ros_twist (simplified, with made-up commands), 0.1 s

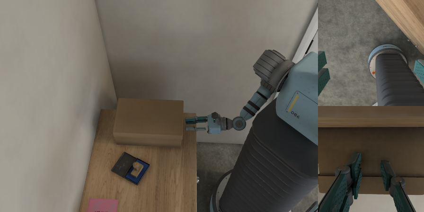R 212 -407 63, 67 -72 -18, 73 68 0, 30. L 553 211 273, 0 0 -100, 0 -100 0, 120. Camera 810 97 1307, -37 -45 -82, -75 66 -2

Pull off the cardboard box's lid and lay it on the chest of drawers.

right_twist: {linear: {x: 0.071, y: -0.072, z: 0.004}, angular: {x: 0.00, y: 0.00, z: 0.00}}
right_gripper: {position: 0.030}
left_twist: {linear: {x: 0.000, y: 0.000, z: 0.000}, angular: {x: 0.00, y: 0.00, z: 0.00}}
left_gripper: {position: 0.120}
